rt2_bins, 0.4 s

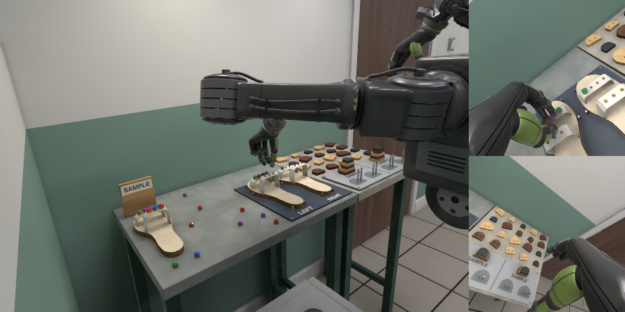R 394 -271 350, 0 0 -100, 100 0 0, 96, tips 15 -12 123, 21 106 124, 4 106 125, -13 107 122, -28 104 102. L 512 203 105, 0 -7 -100, -100 -5 0, 16, tips 15 -31 125, 24 -62 125, 6 -62 125, -10 -40 66, -21 -39 60. Camera -267 688 424, 86 -40 -30, -44 -90 -7

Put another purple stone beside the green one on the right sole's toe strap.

0 128 128 128 128 128 128 0 128 128 128 128 128 128 128 128 128 128 128 128 128 128 128 82 190 120 130 129 108 212 128 128 128 128 128 128 128 128 128 128 128 128 128 128 128
